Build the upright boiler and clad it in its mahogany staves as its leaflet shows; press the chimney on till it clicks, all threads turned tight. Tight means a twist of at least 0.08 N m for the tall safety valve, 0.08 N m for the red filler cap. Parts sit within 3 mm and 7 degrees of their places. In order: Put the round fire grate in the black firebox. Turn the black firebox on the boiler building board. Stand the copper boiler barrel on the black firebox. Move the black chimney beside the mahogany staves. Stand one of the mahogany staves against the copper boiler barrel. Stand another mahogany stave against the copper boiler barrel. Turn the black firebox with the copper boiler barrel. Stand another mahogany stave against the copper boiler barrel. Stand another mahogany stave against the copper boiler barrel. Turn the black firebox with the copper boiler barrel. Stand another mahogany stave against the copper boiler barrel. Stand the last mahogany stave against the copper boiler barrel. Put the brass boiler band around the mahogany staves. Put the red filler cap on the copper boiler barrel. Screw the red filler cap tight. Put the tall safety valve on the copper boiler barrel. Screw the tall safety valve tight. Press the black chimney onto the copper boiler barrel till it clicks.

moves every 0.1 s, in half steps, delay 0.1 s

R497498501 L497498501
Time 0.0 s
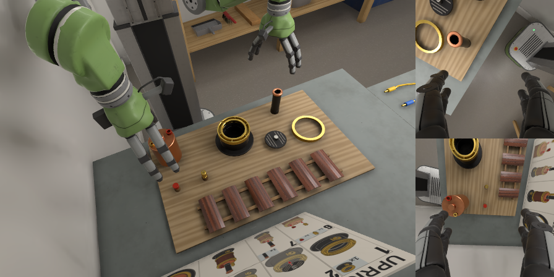C554 R459599319510600501543497410126t518426647i518574647m482574647r482426647e414555383 L537622408500600494423504563126t518574647i518426647m482426647r482574647e482588458

R493508486485482505500 L507494492504516491500
R485522462465456512500 L526488478510540476500e509490484
R479528440449434520500 L540480465515560463500e511488479
R476518430439428527500 L547472454519566458500e510490476
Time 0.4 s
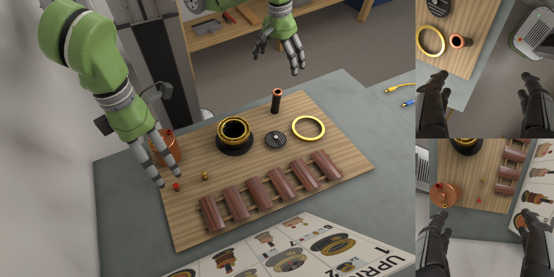C554 R457602313506599487560487421126t518426647i518574647m482574647r482426647e415557384 L541621405510599498436508576126t518574647i518426647m482426647r482574647e482587457

R475502427434428536500e495542522 L547464448522570455500e509500471
R475482427431428543500e490558541 L550452440524572451500e506500481
R477462435430430549500e492540525 L550442436527572448500e506502468
R476448443427436557500e490528526 L547434431530570447500e505504467
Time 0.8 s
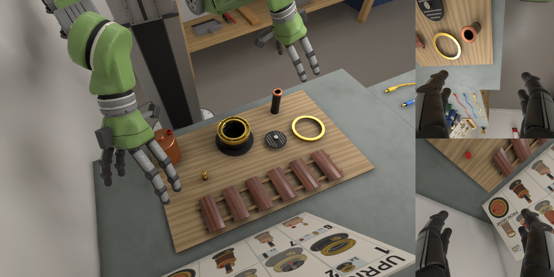C554 R452600295497581441596486477126t518426647i518574647m482574647r482426647e412570394 L554612392545590501490504599126t518574647i518426647m482426647r482574647e485585450

R478426452425442562500 L544422423531568444500e502500468
R478418469425446567500 L540416421533566440500
R482408486428454570500 L535408419536564437500
R485402500430462573500 L529400419537560435500
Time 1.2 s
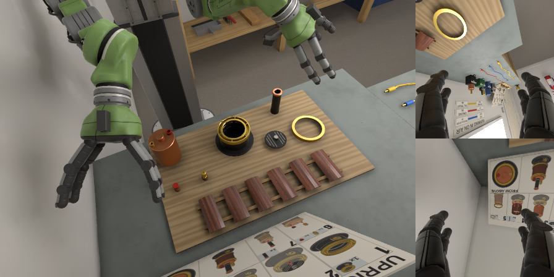C554 R449586286498547412597524510126t518426647i518574647m482574647r482426647e408576402 L563597377572570494528480594126t518574647i518426647m482426647r482574647e485585445

R493410517432468572500 L521398420536554433500
R499418530435474571500 L516398422534550432500
R508434540440478568500 L510400427532544431500
R515454547448480565500 L502408432528540431500
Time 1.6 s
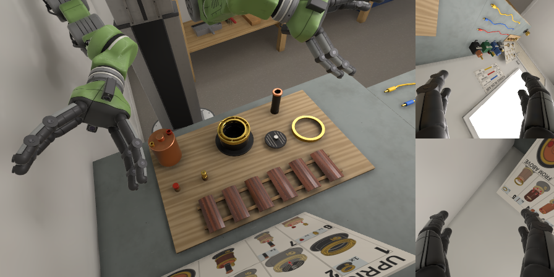C554 R448567290506504400569572507126t518426647i518574647m482574647r482426647e402585411 L568576360591536477541441570126t518574647i518426647m482426647r482574647e485586440

R513476548454482561500 L502418442528536431500
R502492548456488560500 L506432457527534433500
R490508546460494561500 L515448474531530435500e504514523
R481516542463498565500 L523466490533526434500e506516528
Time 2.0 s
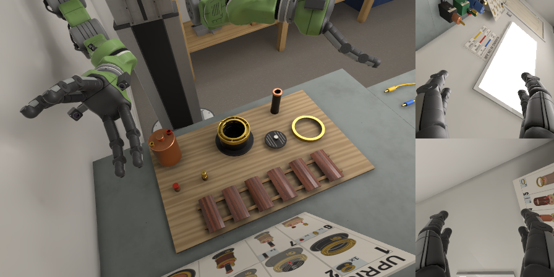C554 R451562299520479404531594486126t518426647i518574647m482574647r482426647e396593420 L569560348591500458521414547126t518574647i518426647m482426647r482574647e484588440

R472528536469500567500 L527486502534522436500e506520533
R470538531474500569500 L525502512536522439500
R468546526479502569500e467516534 L515514517537524441500e502512522
R468552520483502569500 L503526519538524442500e498524536
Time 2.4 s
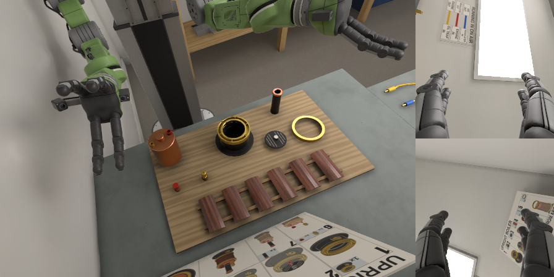C554 R445570307534474410479591466126t518426647i518574647m482574647r482426647e386599430 L575557348575474439482404519126t518574647i518426647m482426647r482574647e485592449

R471556514491500565500 L486534514538528444500
R473556508499500560500 L467536508534532447500
R479550504504500553500 L441536496534538449500
R490538503507496548500 L417530481531542450500
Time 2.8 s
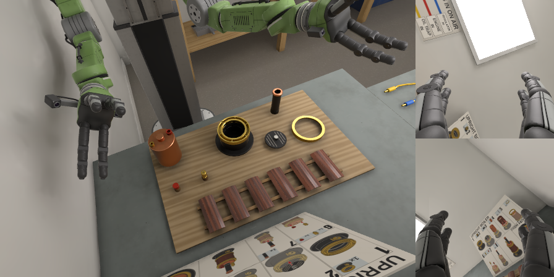C554 R441582308543489410442573463126t518426647i518574647m482574647r482426647e382589435 L567564348548469418449414503126t518574647i518426647m482426647r482574647e484598454

R499524502508494538500e499432497 L417524477524540456500
R504514501507494525500e501466498 L432516481515530467500
R504510501507496516500e501490496 L448508485511524479500
R504510501507496514500e501496496 L453506488509520482500
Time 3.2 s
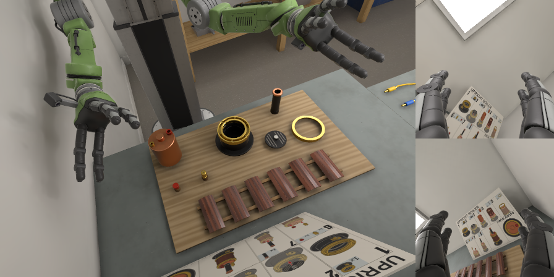C554 R441587309547502412429561464126t518426647i518574647m482574647r482426647e382581435 L552569344521472406430428506126t518574647i518426647m482426647r482574647e484600455

R503504503507496514500e501496496 L455502488509520482500
R503506503507494516500 L451506489510522480500
R506512507510490523500 L431512485516532472500
R510518508514486534500 L408522482523542460500
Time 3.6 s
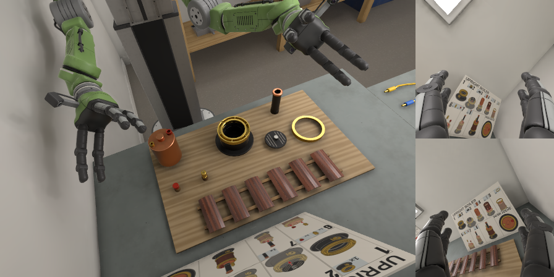C554 R443589309550513415424554464126t518426647i518574647m482574647r482426647e382579434 L541571340501479402422439512126t518574647i518426647m482426647r482574647e485599454

R506522513518484540500e505502487 L398526485528548453500
R502520516520482542500e507510483 L404530491530550454500e526476474
R500516522520480542500e506506479 L418532499534548453500
R499508523518478542500e510498476 L431528506534544453500
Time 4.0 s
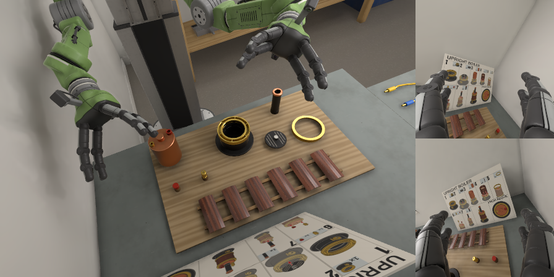C554 R444594312552536423416538460126t518426647i518574647m482574647r482426647e383580432 L523577338470500405413459528126t518574647i518426647m482426647r482574647e488597451

R497506529518476540500e509500473 L445530512536540454500
R498494532517474537500e510498470 L456526517537536457500
R497484535514472536500e511496468 L470518520537532457500
R498478538512468533500e512496464 L480512522535528456500
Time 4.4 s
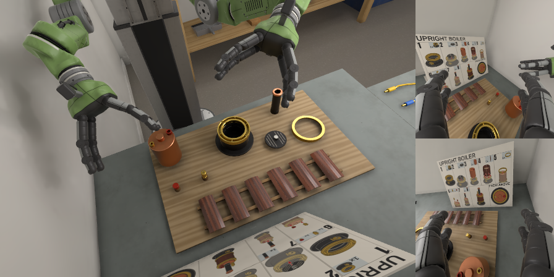C554 R444595319551560439417517448126t518426647i518574647m482574647r482426647e385580426 L511585341451539422413480545126t518574647i518426647m482426647r482574647e494589443

R499468540510466530500e513494462 L490504524533526455500
R499462540508464529500e513488462 L497498524532522457500e513470477
R499456539505462526500e513484462 L503486525529518460500
R500456537502462522500e513484462 L506482522526514463500e506472479
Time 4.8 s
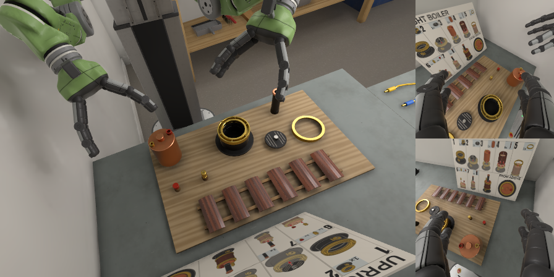C554 R443588327550573454430504429126t518426647i518574647m482574647r482426647e388579419 L511586347456568441417495555126t518574647i518426647m482426647r482574647e497582436

R500466526501474513500e509488473 L505484515517508474500
hold
R500496504502496501500 Le498480499
hold
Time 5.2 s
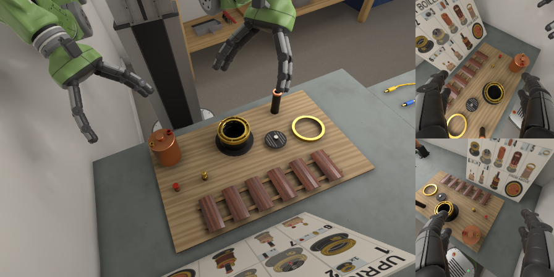C554 R444584330551576460438500422126t518426647i518574647m482574647r482426647e389577417 L512584349463577448419500558126t518574647i518426647m482426647r482574647e497578434

hold
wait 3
R499498504 L497498503
hold
L497498503
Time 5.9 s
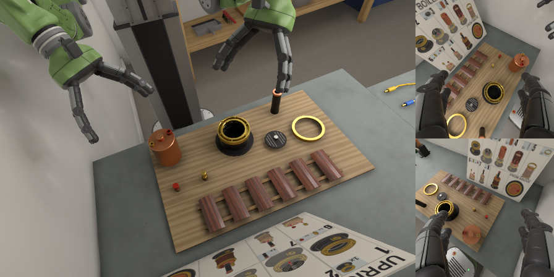C554 R444584330551577461438500421126t518426647i518574647m482574647r482426647e389577416 L512584349463577448419500558126t518574647i518426647m482426647r482574647e497577434

L497498503
hold
hold
B502507504
B507519512
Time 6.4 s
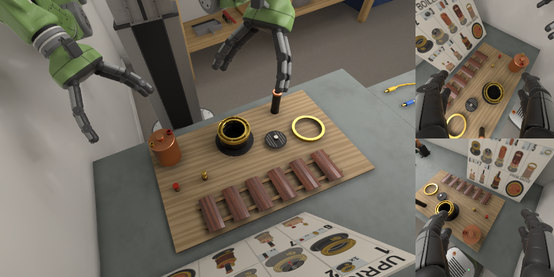C554 R444584330551577461439500421126t518426647i518574647m482574647r482426647e389577416 L512584349463577448419500558126t518574647i518426647m482426647r482574647e496577434

B512533522
B516544529
B518551533
B519553534
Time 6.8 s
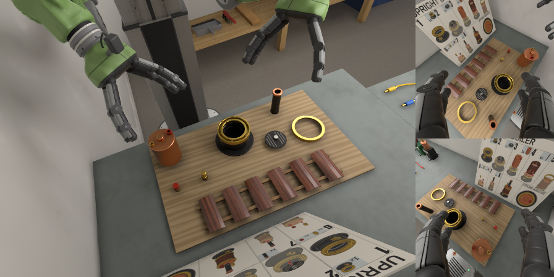C554 R467584330554576464444500417126t518426647i518574647m482574647r482426647e404577413 L533584353466577445415500553126t518574647i518426647m482426647r482574647e511577437

L499498504500502500500 B517549532
B514540526
B510528518
B504513509
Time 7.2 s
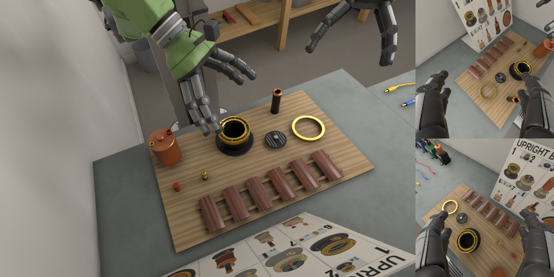C554 R503584332556577469451500413126t518426647i518574647m482574647r482426647e434577409 L567585361470576443411499546126t518574647i518426647m482426647r482574647e537577443

hold
hold
hold
hold
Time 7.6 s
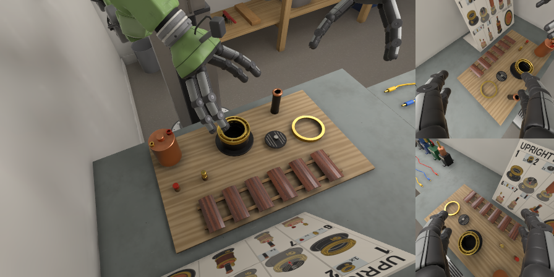C554 R502584332557576469452500412126t518426647i518574647m482574647r482426647e435577409 L566584361471577443411500545126t518574647i518426647m482426647r482574647e538577443

hold
hold
L501498503
hold
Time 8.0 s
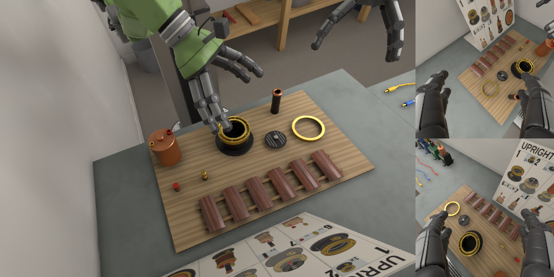C554 R504584332556577469452500412126t518426647i518574647m482574647r482426647e435577409 L567585361471577443411500545126t518574647i518426647m482426647r482574647e539577443

hold
hold
R497496501 L497494501
R501482503e501484498 L499482502e501484498
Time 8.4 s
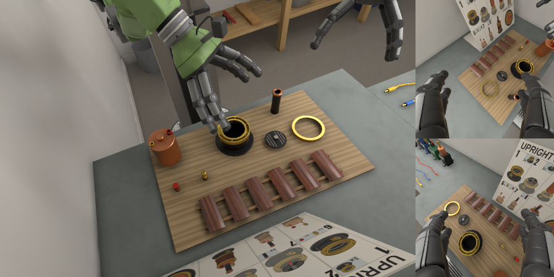C554 R503584332556577469452500412126t518426647i518574647m482574647r482426647e435577409 L567584361471577443411500545126t518574647i518426647m482426647r482574647e539577443

R501466503e501466498 L501466503e501468498
R499454502e501456498 L499456502e501456498
R497456503e501456498 L497456503e501456498
R495464502e500464500 L497466503e500466500
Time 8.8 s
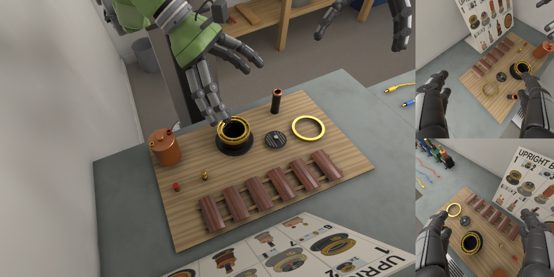C554 R503576332556577469452500412126t518426647i518574647m482574647r482426647e435569408 L567576361471577443411500545126t518574647i518426647m482426647r482574647e539569443

L497482501
hold
hold
hold
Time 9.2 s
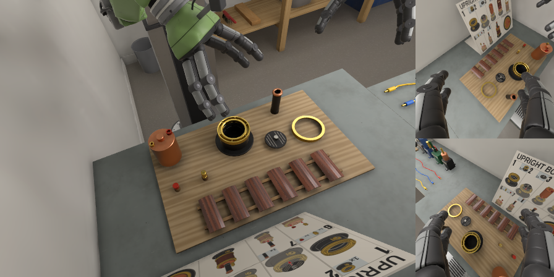C554 R503574332556577469452500412126t518426647i518574647m482574647r482426647e435567409 L567574361471577443411500545126t518574647i518426647m482426647r482574647e539567443

hold
R486502498500494500500 L495500502499506497500t500497500i500503500m500503500r500497500
R470510494500486500500e492508488 L493506501500516494500t500492500i500508500m500509500r500492500e501498496
R442524483499472502500 L488514497502530486500t500488500i500512500m500512500r500488500
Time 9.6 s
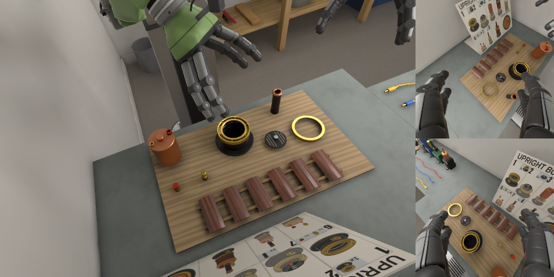C554 R501575332557577472456500410126t518426647i518574647m482574647r482426647e434567408 L567575361470577444413502549125t518570647i518430647m482430647r482570647e539567443

R419536471499460502500 L483520493504544480500t500489500i500511500m500511500r500489500
R397546462501450503500 L478528491503556476500t500492500i500511500m500511500r500489500
R387552461501444503500 L476532490502564473500t500494500i500511500m500511500r500489500
R391548465501446503500 L475534492503566471500t500495500i500511500m500511500r500489500
